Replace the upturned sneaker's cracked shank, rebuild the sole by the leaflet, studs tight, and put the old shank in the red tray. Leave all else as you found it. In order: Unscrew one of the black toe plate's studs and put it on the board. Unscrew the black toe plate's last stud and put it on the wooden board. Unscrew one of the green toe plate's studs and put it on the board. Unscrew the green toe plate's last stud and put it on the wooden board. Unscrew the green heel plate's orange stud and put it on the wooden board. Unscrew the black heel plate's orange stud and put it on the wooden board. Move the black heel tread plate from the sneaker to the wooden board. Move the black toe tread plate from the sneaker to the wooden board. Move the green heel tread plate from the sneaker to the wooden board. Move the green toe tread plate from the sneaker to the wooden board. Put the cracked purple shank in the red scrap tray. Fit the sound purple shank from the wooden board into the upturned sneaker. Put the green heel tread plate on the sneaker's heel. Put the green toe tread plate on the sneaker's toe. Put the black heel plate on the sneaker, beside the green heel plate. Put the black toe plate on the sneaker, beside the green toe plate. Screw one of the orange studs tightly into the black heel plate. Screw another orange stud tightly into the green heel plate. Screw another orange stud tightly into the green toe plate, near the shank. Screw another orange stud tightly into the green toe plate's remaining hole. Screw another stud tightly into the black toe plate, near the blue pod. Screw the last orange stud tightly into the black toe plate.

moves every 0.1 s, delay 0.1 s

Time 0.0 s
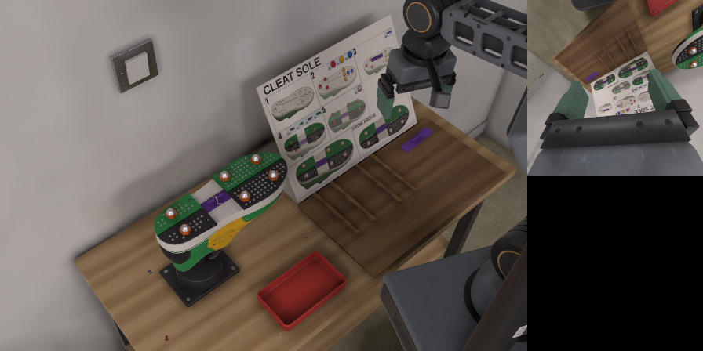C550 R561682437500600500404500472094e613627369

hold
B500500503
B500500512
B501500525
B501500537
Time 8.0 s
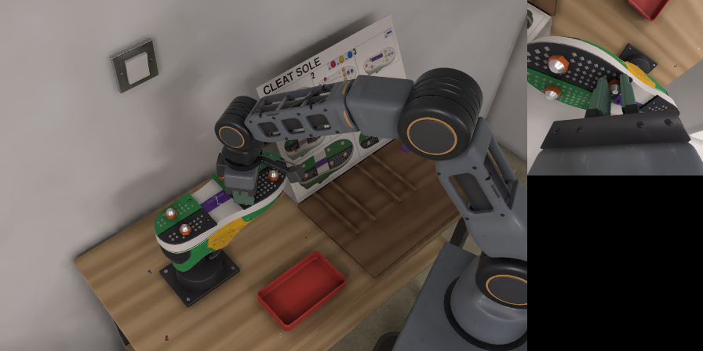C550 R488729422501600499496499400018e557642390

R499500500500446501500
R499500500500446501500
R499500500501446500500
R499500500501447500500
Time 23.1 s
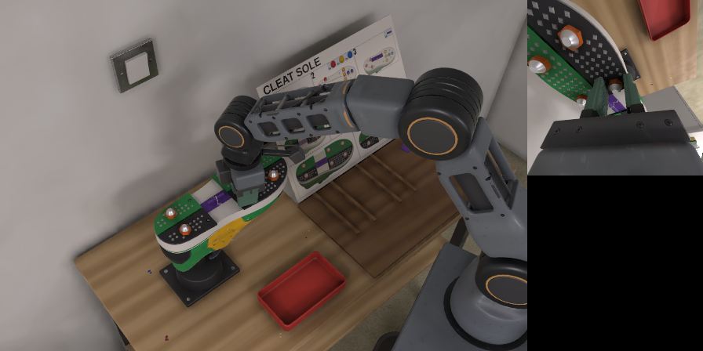C550 R487728422500600500521500402027e557641390

R500500500500557500500
R500500500500557500500
R500500500499556501500
R500500500499556501500
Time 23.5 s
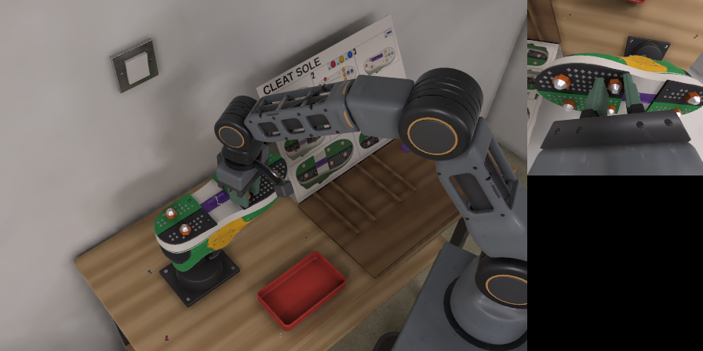C550 R487728422500600500438500421027e557641390

R500500500500557500500
R500500500500557500500
R500500500500556500500
R500500501500556500500
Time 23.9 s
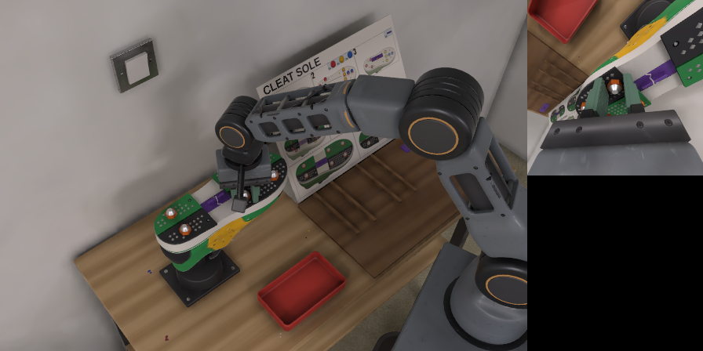C550 R487728422500600500400500496027e557641390

R500500500500556500500
R500500500500557500500
R500499500500557500500
R500500500500557500500
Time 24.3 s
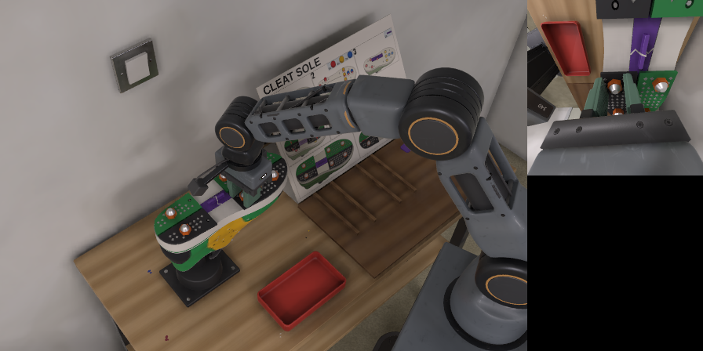C550 R487728422500600500433500574027e557641390

R500500500500557501500
R500500500500544501500
R500500500500520500500
hold
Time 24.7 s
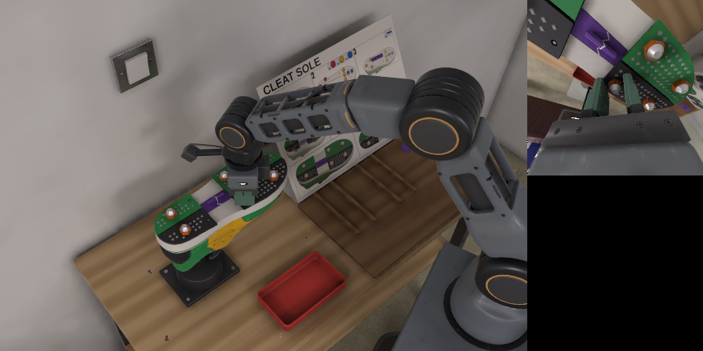C550 R487728422500600501506499600027e557641390

R500500500500500500500
hold
R500500500500500500473
hold
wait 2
